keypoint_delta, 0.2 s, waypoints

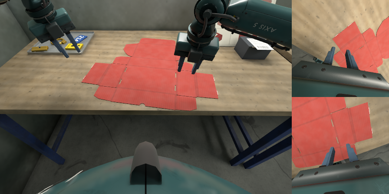R 143 288 392, 1 97 23, 97 5 -22, 37. L -267 255 453, 13 97 18, 84 -21 51, 34. Base. Head 0 48. Camera 1185, 0 74 67, 100 0 0

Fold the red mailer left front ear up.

R527503516540498508467495522 L508507517472502500532491530 B500500500 E500500
